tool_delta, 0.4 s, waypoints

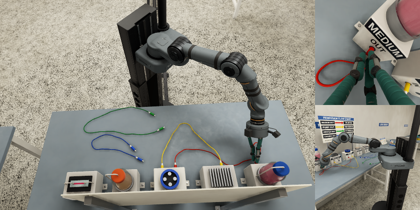R 458 1064 286, 6 71 -70, -2 -70 -71, 10. Base. Camera 1122, -4 86 50, 100 5 0

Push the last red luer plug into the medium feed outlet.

R500501501499500500491 B500500500
